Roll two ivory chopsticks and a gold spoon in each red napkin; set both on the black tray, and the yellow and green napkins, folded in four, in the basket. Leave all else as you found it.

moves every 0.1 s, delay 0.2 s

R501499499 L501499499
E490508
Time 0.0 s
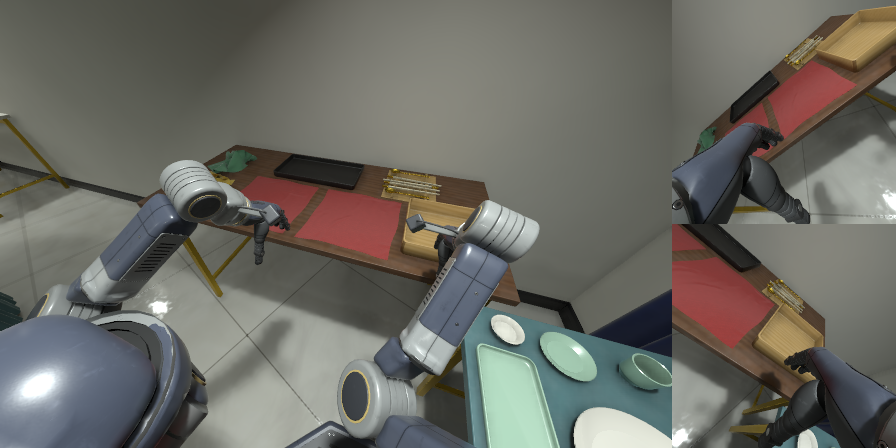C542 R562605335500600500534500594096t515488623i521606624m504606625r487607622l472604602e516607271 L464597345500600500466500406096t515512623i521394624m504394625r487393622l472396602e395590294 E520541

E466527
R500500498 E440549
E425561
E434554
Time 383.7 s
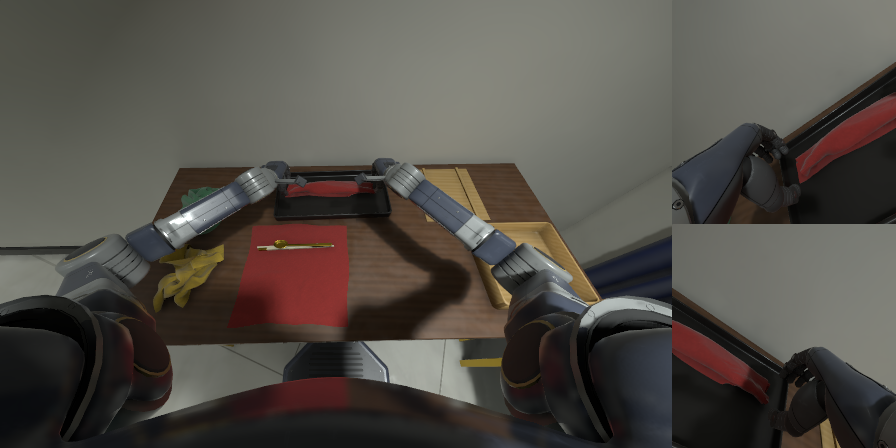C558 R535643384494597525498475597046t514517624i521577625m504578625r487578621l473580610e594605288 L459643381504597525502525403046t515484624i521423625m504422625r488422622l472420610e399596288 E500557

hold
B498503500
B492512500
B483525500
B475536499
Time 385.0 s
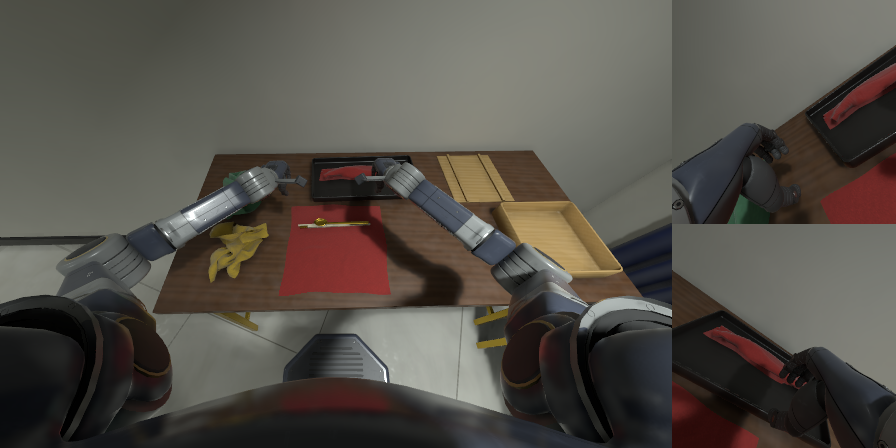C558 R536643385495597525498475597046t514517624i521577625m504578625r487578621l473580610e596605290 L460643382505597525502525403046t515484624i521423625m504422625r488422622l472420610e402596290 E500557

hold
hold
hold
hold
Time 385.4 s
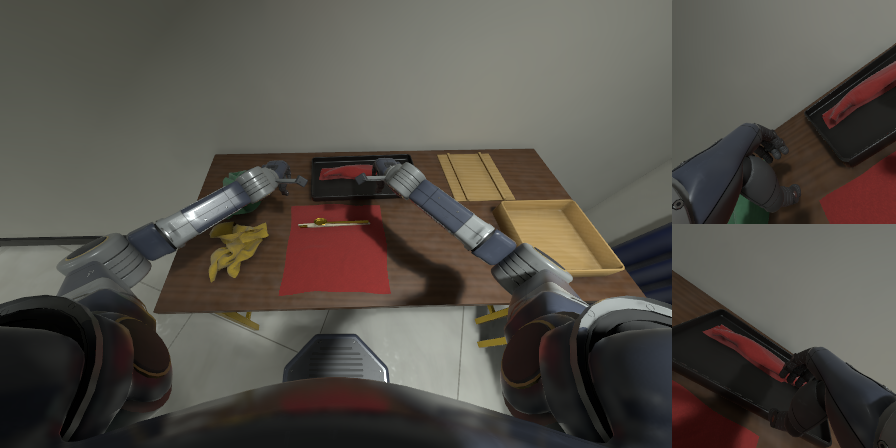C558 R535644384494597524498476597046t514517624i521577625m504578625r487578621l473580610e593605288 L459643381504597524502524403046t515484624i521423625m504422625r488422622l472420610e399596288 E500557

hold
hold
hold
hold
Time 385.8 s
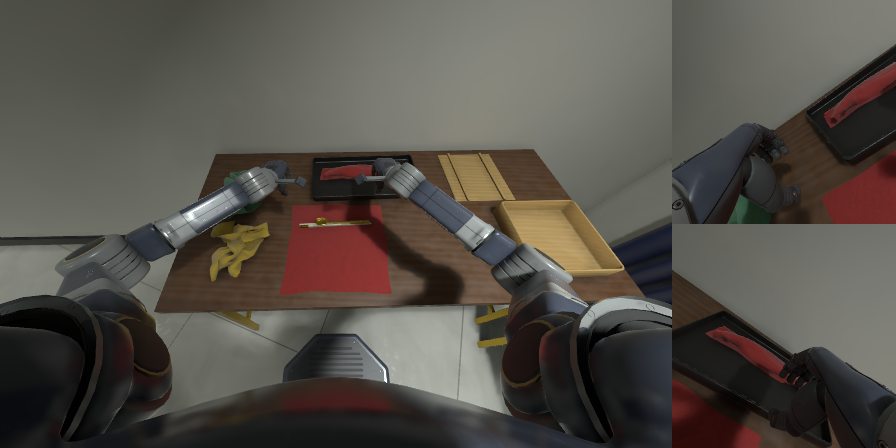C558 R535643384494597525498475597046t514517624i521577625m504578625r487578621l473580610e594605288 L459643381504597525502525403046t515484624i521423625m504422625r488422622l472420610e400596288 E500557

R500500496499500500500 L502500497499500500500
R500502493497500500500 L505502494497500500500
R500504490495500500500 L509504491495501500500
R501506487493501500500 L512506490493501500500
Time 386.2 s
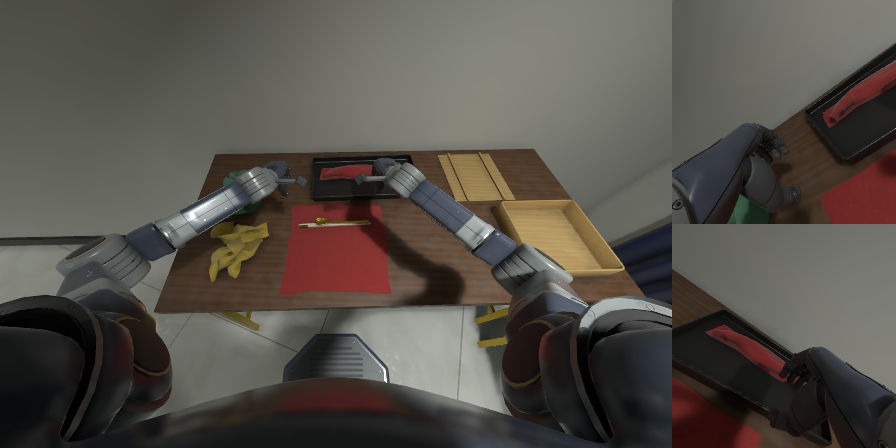C558 R535643384494597524498476597046t514517624i521577625m504578625r487578621l473580610e594605288 L459643381504597524502524403046t515484624i521423625m504422625r488422622l472420610e399596288 E500557

R501508485491501500500 L515508488492500500500
R501510484491501500500 L515509487491500500500
R500510484492500499500 L515510486491501500500
R500511485492500499500 L513510488492501500500
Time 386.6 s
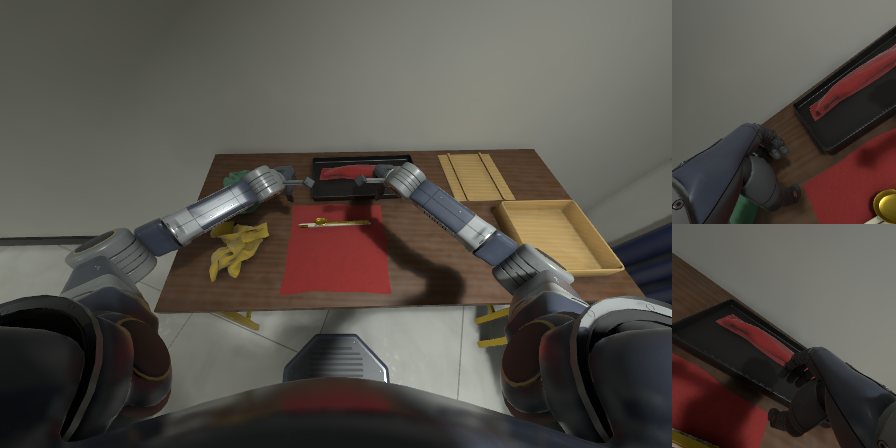C558 R535647377494599512499488599046t514517624i521577625m504578625r487578621l473580610e594605288 L465647376505599513501513401046t515484624i521423625m504422625r488422622l472420610e402595291 E500557

R500511488494501500500 L510512490494500500500e506499506
R500512491496501500500 L506512492496500500500
R500513494498500500500e499501499 L503513495
R500514497e499502499 L501514496
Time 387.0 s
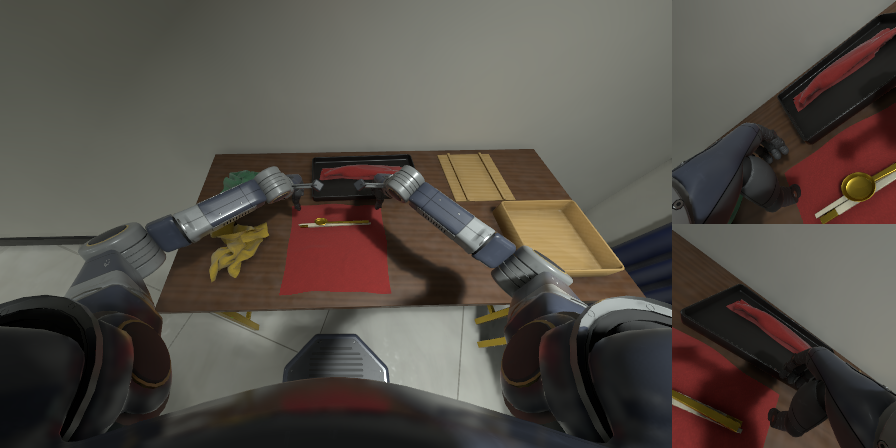C558 R535652372495600502500498600046t514517624i521577625m504578625r487578621l473580610e594606287 L470652371505600502501502400046t515484624i521423625m504422625r488422622l472420610e405595294 E500557

R501516498 L500516497
R500517498 L500516498
R500514498 L500514498
R500512498 L500513498
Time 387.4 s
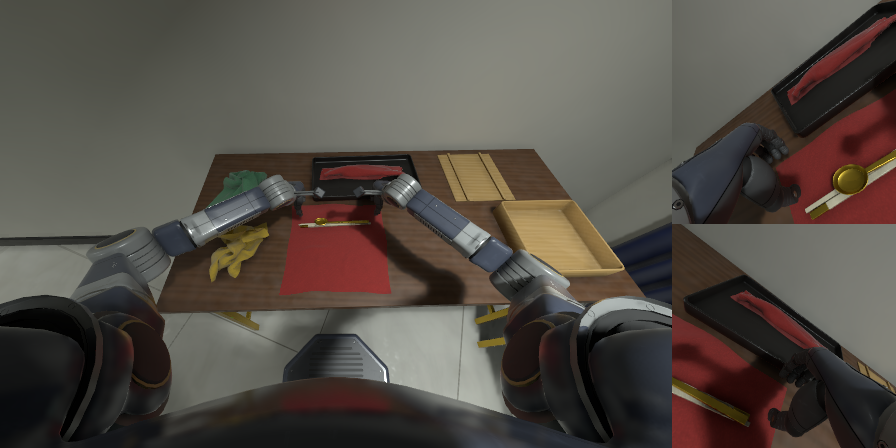C558 R535659370495600501500499600046t514517624i521577625m504578625r487578621l473580610e593608286 L470659370505600501500501400046t515484624i521423625m504422625r488422622l472420610e406598293 E500557

R500510498 L500510499
R500507499 L500507499
R500506499 L500506499
R500505499 L500505499
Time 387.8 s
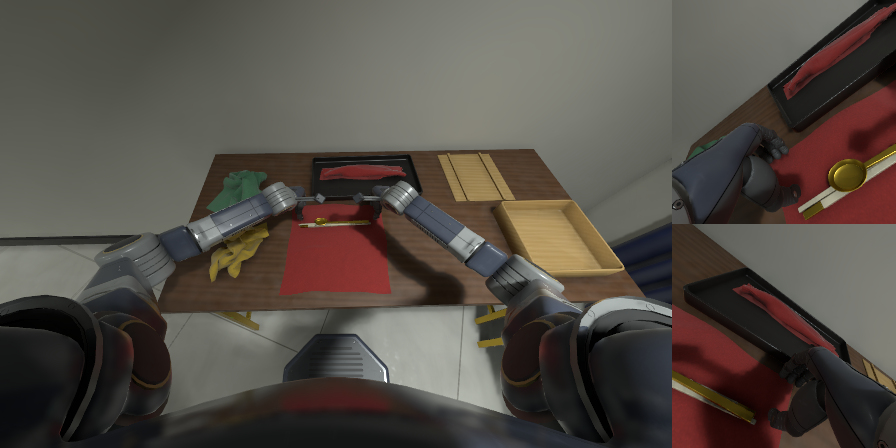C558 R535664370495600501500499600046t514517624i521577625m504578625r487578621l473580610e592610284 L470664370505600501500501400046t515484624i521423625m504422625r488422622l472420610e408601292 E500557

R500505499 L500504499
R500504499 L500504499
hold
R500503499t501499500 L500503499
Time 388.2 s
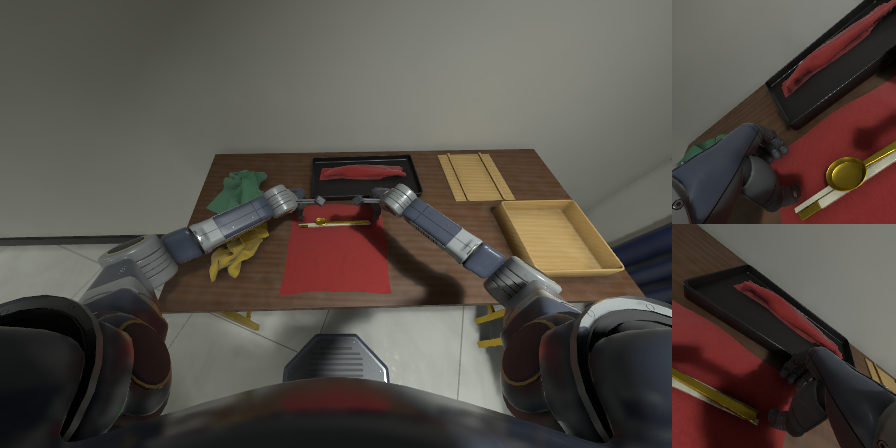C558 R535666370495600501500499600046t514516624i521577625m504577625r487578621l473580610e591611284 L470666370505600501500501400047t515484624i521423625m504422625r488422622l472420610e408602292 E500557

hold
Rt501499501
Rt501499501 Lt499500500
Rm500501501
Rt501501500i500498500m500498500r500498500l500498500 Lr500503500l501503500
Rt501504500m500499500r500494500l500495500 Lt500495500i500503500m500501500r500506500l501506500
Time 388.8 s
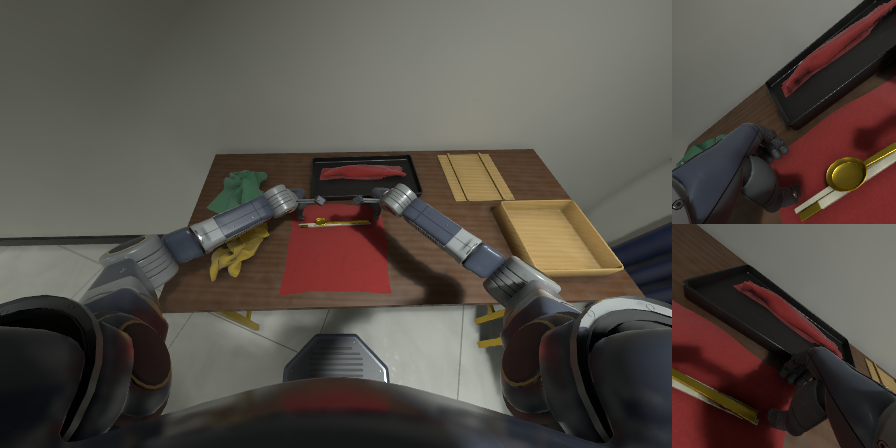C558 R536666371495600501500499600046t515517624i521577625m504577625r487578621l473580610e591611285 L471666370505600501500501400047t515484624i521423625m504422625r488422622l472420610e409602292 E500557

Rt501509499i500496500m500498500l500495500 Lt500490499i500505499m500502500
Rt501511499i500496500m500498500l500496500 Lt501489499i500505500m500503500
Rt501510499i500496500m500497500r500498500 Lt501490499i500504500m500503500r500502500l500502500
Rt500507499i500496500m500496500r500497500l500497500 Lt500493499i500504500m500504500r500503500l500503500
Rt500505499i500496499m500496500r500496500l499496500 Lt500495499i500504499m500504500r500504500l500504500
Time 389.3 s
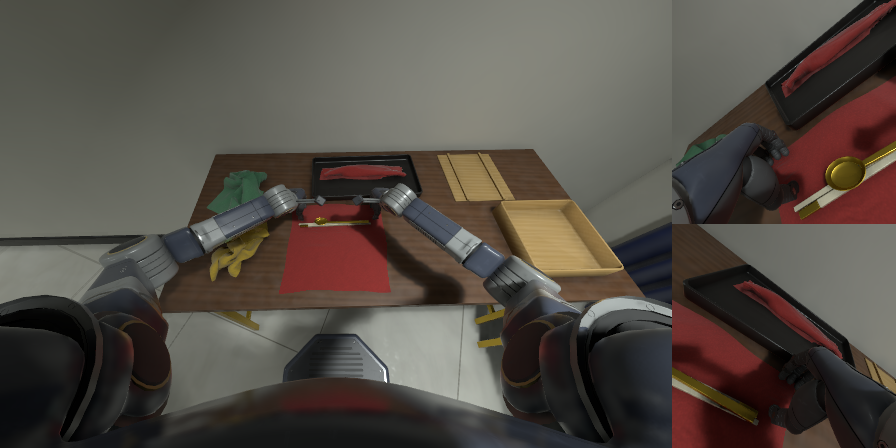C558 R536666371495600501500499600037t516523624i521573625m504576625r487572621l473575610e591611285 L471666370505600501500501400037t515477624i521427625m504424625r488428622l473426610e409602292 E500557

Rt500502500r500496500l499496500 Lt500498500m500504500r500504500l500504500
Rt499499500i500499500r500497500l500497500 Lt500501500i500501500r500503500l500503500
Rt499500500m500498500 Lt499500500i500501500
Rt500501500i500499500r500499500 Lt500499500m500501500r500502500l500502500
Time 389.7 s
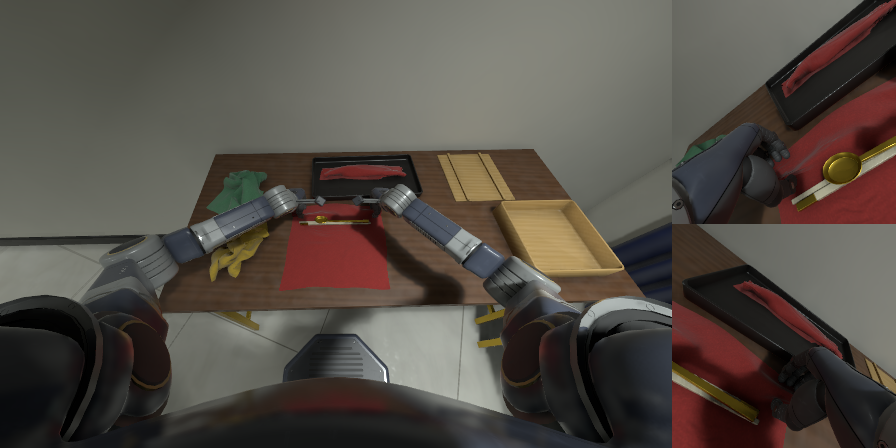C558 R535667371495600502500498600026t516529623i521569624m504572624r487568621l472570610e591611284 L470666370504600502500502400026t516471623i521432624m504428624r488432622l473430610e409602292 E500557

Rt500503500i500498500m500498501r500499500l500499500 L500502498t500498500i500502500m500502501
Rt500504500i500497500m500498501 Lt500496500i500503500
Rt500505499m500498500r500498500l500498500 Lt500496499i500503500m500502500r500501500l500501500
Rt500504499i500497499m500497500r500498500l500497500 Lt500495499i500503500m500503500r500502500l500502500
Rt500504499i500497499m500497500r500497500 Lr500502500l500502500
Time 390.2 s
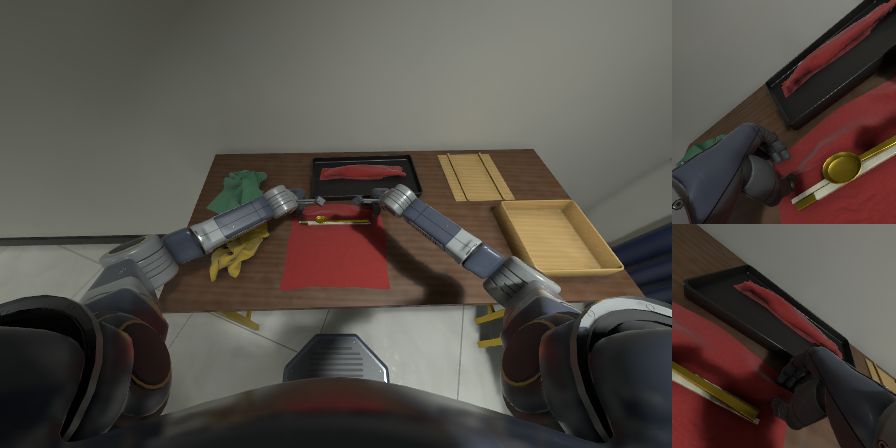C558 R535667371495600502500498600022t516531623i521567625m504569624r487566621l473568610e591611284 L470666370504600502500502400022t516469623i521434625m504431624r488435622l473433610e409602292 E500557

Li500502500r500502500l500502500
Rl500499500 Lt500498500i500502500m500502501r500502500l500502500
Ri500499500m500499501r500499500l500498500 Lt500498500
Rt500501500 L500502498t500498500i500502500r500502500l500502500
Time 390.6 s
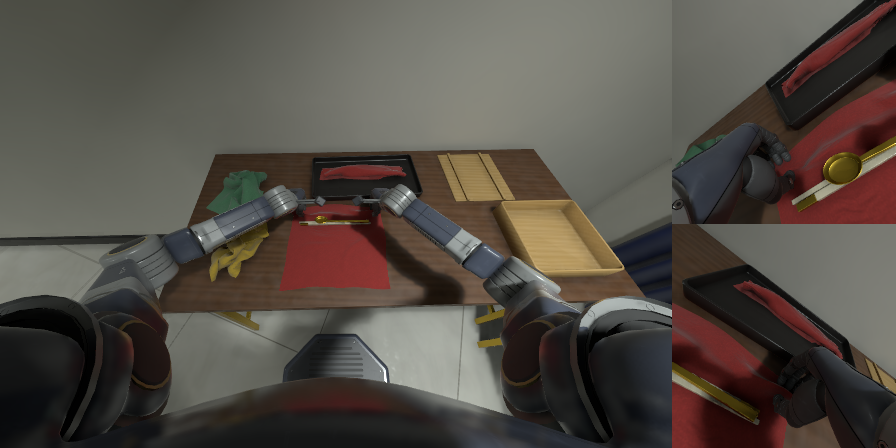C558 R535667371495600502500498600013t516536622i521563624m504565624r487563621l473566610e591611284 L470667370504600502500502400014t516465622i521437625m504434624r488437622l472435610e409602292 E500557

Ri500499500 Lt500498499i500503499m500502500r500502500l500502500
Rt500501500i500499500m500499501r500499500 Lr500502500l500502500
Rt500501500i500498500l500499500 Lt500498500
Rt500501500r500499500
Rt500502500r500499500l500499500
Ri500499500m500500501r500499500l500499500 Li500501500m500501501r500501500l500501500
Rm500499501r500498500l500499500 Lt500499500
Rt500501500l500498500 Lr500501500
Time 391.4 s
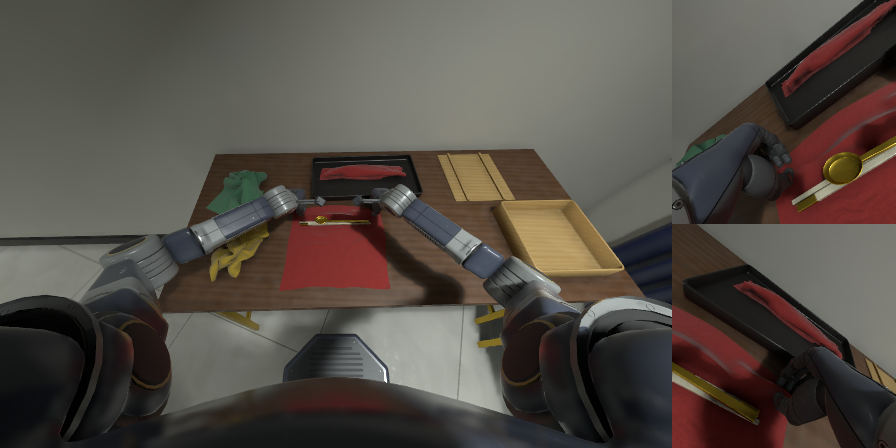C558 R535667371495600502500498600008t516539622i521560624m504563624r488561621l473562610e591611284 L470667370504600502500502400007t516461622i521441624m504438624r488441622l472439610e409602292 E500557

Rt500501500i500499501 Lt500498500m500501501r500501500l500501500
Ri500499500r500499500 Li500501500r500501500
Rt500502500i500498500m500499501r500499500l500499500 Lr500501500l500501500
Rr500498500l500499500 Lt500499499i500502500m500501500r500502500l500502500
Ri500498500l500498500
Rt499502500m500499501r500498500
Ri500498500 Lt499499500
R500501498m500499501l500499500 L500500498
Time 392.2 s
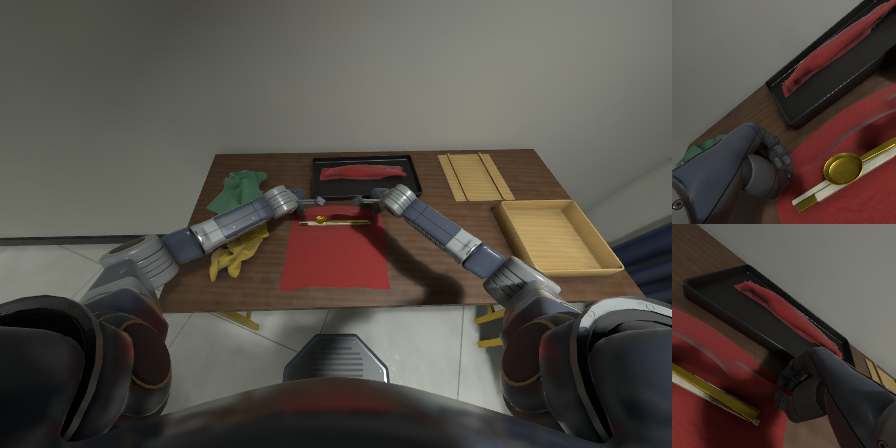C558 R535667371495600502500498600002t516542622i521557624m504559624r488557621l473559610e591611284 L470667370504600502500502400001t517458621i521444624m504441623r488444622l472442610e409602292 E500557

R500500498t500502499i500498499m500499500r500498500l499498500 L500499498
R500498498t500503499 L500497498m500500501e499496503
R501496498m500499500 L500496498i500501500
R501494499i500498500 L500495499m500501500l500501500
R500494499 L500494499r500501500
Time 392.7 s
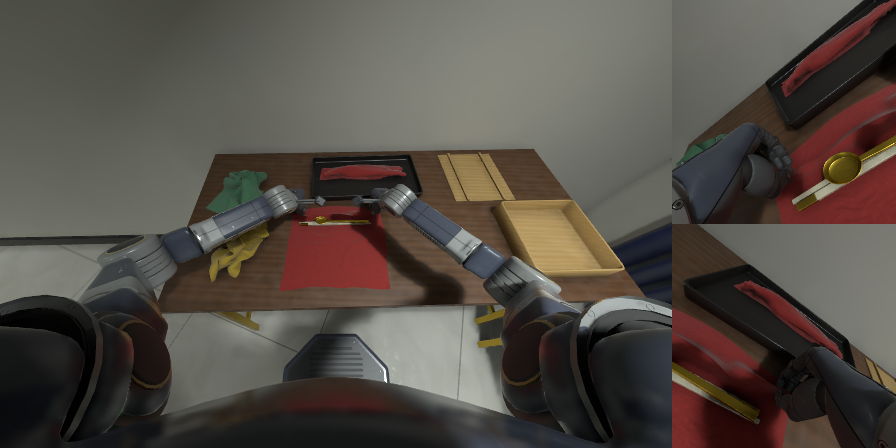C558 R535666370495600501500499600000t516543622i521557624m504558624r488554621l472557610e591611284 L470666369505600501500501400000t516458621i521444624m504441624r488444622l472442610e408601292 E500557

R500495498e502496503 L500495498t500499500
R500496497i500497499r500499500l500499500 L500496498t499507503i500497502m500500501r500501500l500503500
R500497498 L500497498t499504503i500500502m500503501r500505500l500506500
R500498498 L500497498t500501502i500502501l501506500
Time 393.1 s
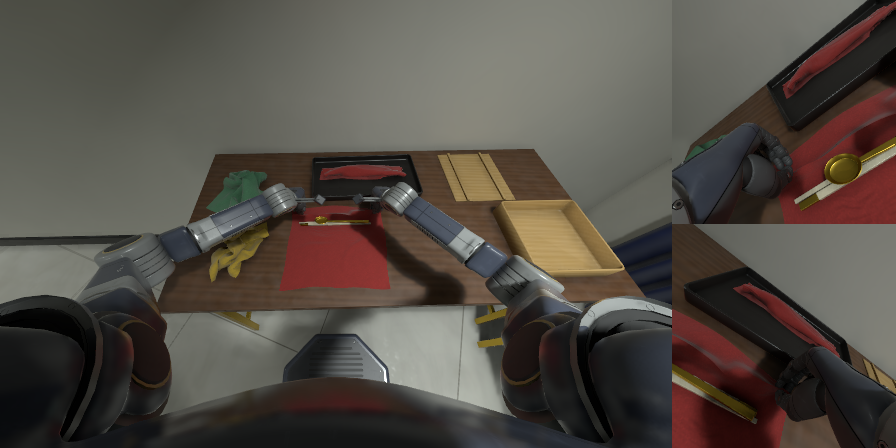C558 R536664370495600501500499600000t515543622i521556624m504557624r488554621l472557610e592610284 L470664369505600501500501400000t516458622i521444624m504441624r488445622l472443610e408601292 E500557

Lt500497501i500506500m500505500r500505500l501505499
Lt500495500i500506500m500505500r500505500
Lt500495500i500506499m500505500l500502500
Lt500494500i500506498m500505500
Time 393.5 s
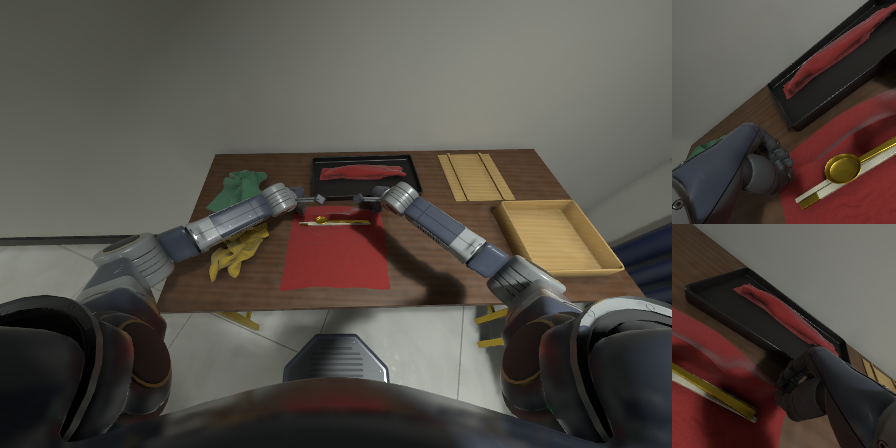C558 R536664369495600501500499600000t515543622i521556624m504557624r488553621l472556610e592610284 L470663369505600501500501400000t515460625i521446626m504446625r488450622l473450609e407600292 E500557

Lm500505500
Lt501497498i500502499m500500499r500496500l500496500
Lt501498499i500501500
hold
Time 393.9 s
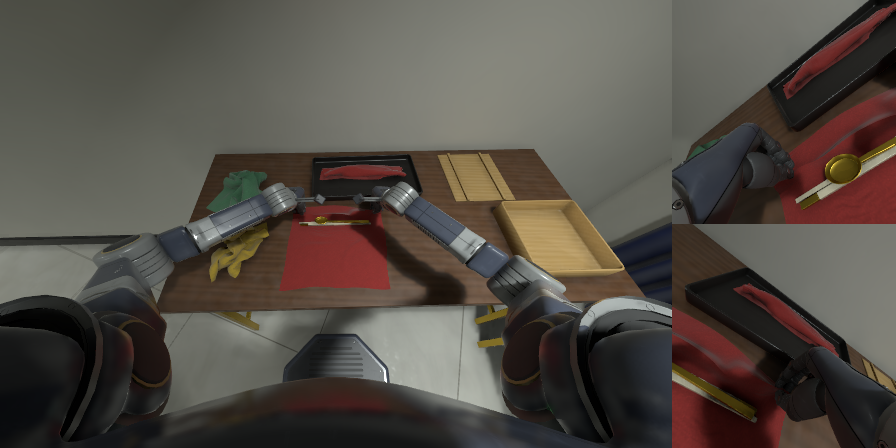C558 R536664369495600501500499600000t515543622i521556624m504557624r488553621l472556610e592610284 L470664369505600501500501400000t514458626i521449626m504450626r488453622l472451609e407600292 E500557

L500499499t501494498i499504499m500501500
Lt500495498
Lt500496499i500503499
Li500503499
Lt501496499
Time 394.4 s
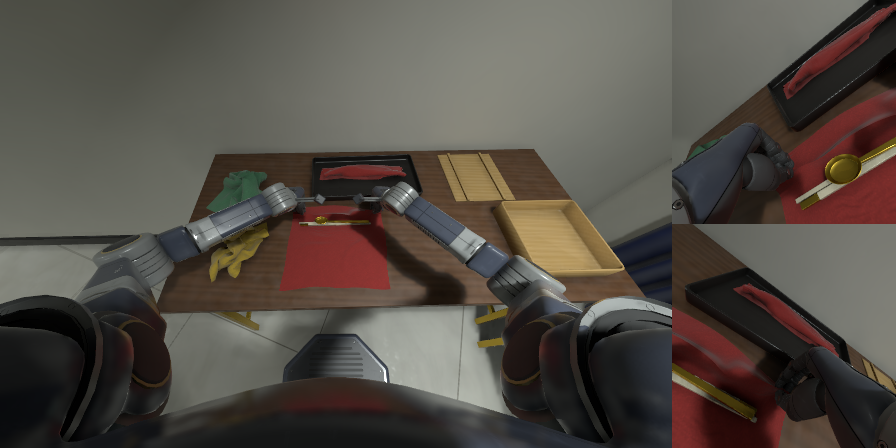C558 R536664369495600501500499600000t515543622i521556624m504557624r488553621l472556610e592610284 L470663369505600501500501400000t514458625i521449626m504449625r488449622l472447609e407600292 E500557

Lt501497499
hold
Lt501496499
hold
hold
hold
hold
hold
Lt501497499i500500499
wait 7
Lt500496498
hold
hold
Lt501495499
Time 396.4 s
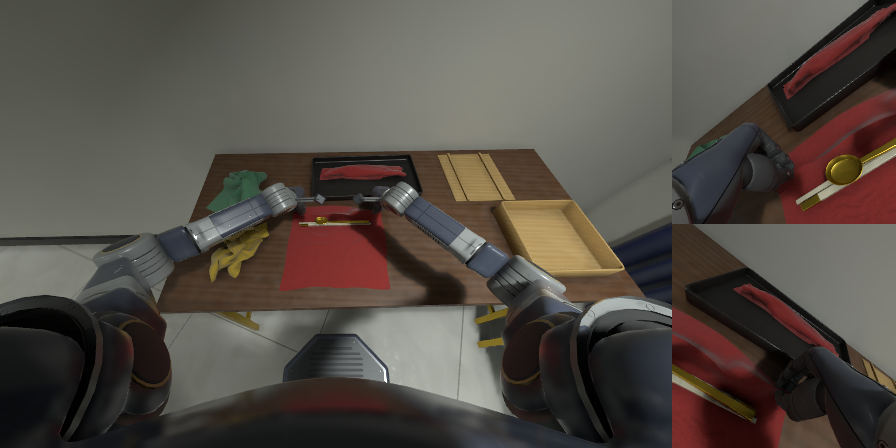C558 R536664369495600501500499600000t515543622i521556624m504557624r488553621l472556610e592610284 L470663369505600501500501400000t514460625i521450625m504450625r488449622l472447609e407600292 E500557

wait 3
Lt501496499
Li501499500
hold
Lt500497498i500498500
Lt500497499i500498500
Lt500497499
Lt501496499
Lt501498499i500497500m500499500r500498500l500499500
Lt500502499i501493501m500496500r500496500l500496500
Lt500504499i501493500m500494500r500494500l500494500
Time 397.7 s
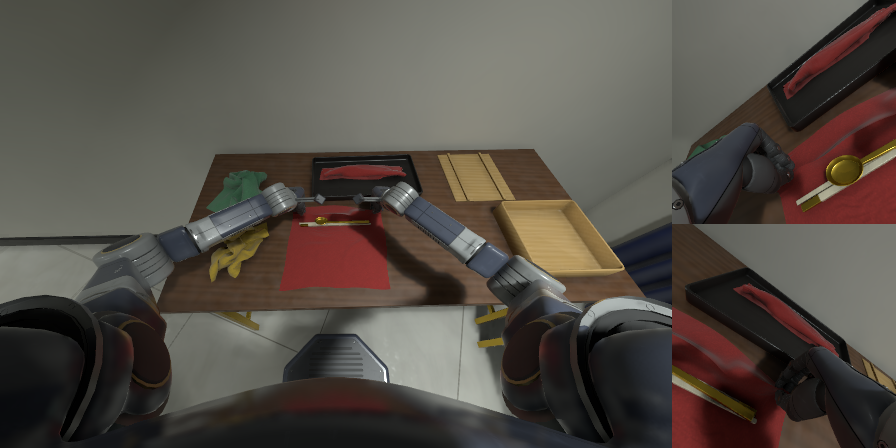C558 R536664369495600501500499600000t515543622i521556624m504557624r488553621l472556610e592610284 L470663369505600501500501400000t514460625i521451625m504450625r488449622l472447609e407600292 E500557

Li501493500m500495500
Li500494500
Lt501504500i499493500m500495500r500496500l500496500
L501499499t501505501i499494500m500494500r500494500l500494500
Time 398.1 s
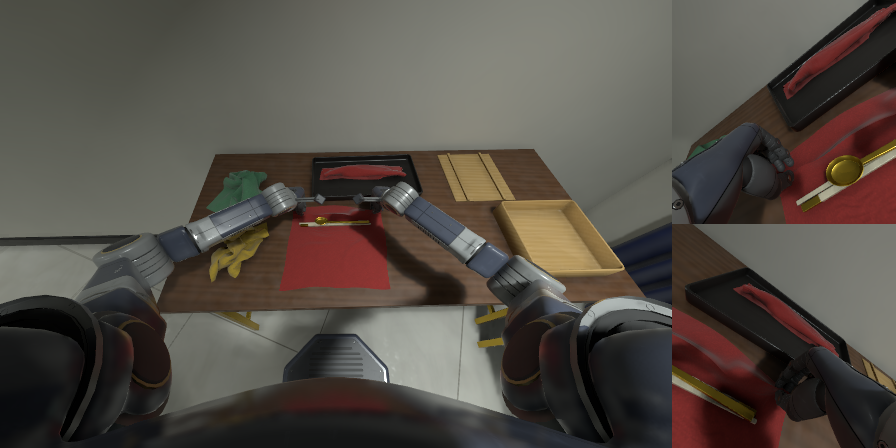C558 R536664369495600501500499600000t515543622i521556624m504557624r488553621l472556610e592610284 L470663369505600501500501400004t514464624i522444625m504444625r488443622l472441609e407600292 E500557

hold
L501498498t500509500i500492500m500491500r500491500l500491500
Lt500503500i500497500m500496500r500496500l500496500
Lt500510500i500490500m500490500r500490500l500490500
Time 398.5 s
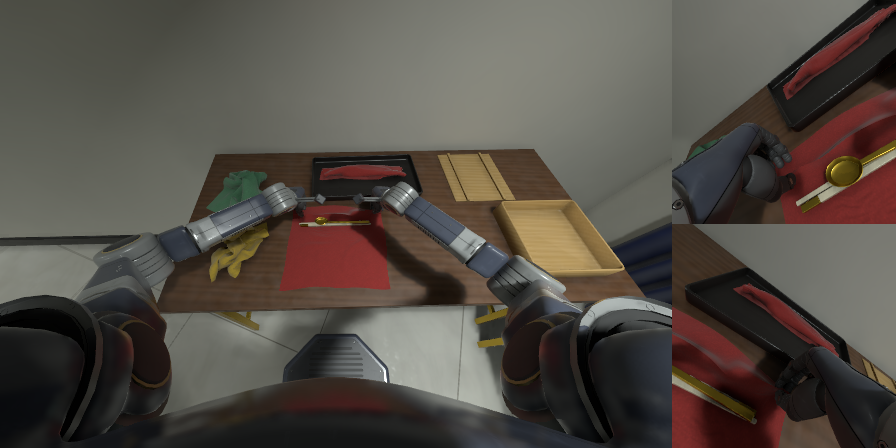C558 R536664369495600501500499600000t515543622i521556624m504557624r488553621l472556610e592610284 L471663369505600501500501400016t515469624i521437626m504438625r488437622l472435609e407600292 E500557

L501499499t500503500i500497500m500497500r500497500l500497500
Lt500509500i500492500m500492500r500492500l500492500
L501499499
hold
